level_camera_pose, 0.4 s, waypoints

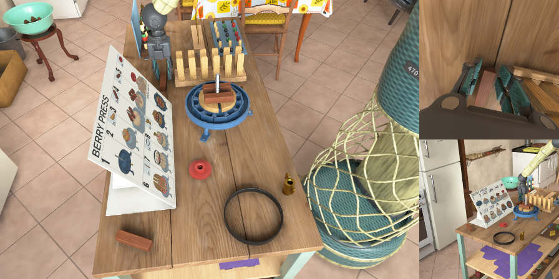R -196 699 931, -1 100 0, 100 1 5, 39. Base. Camera 726, -1 77 64, 100 1 0
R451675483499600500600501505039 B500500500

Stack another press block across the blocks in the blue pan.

R451674483499600500600501504014
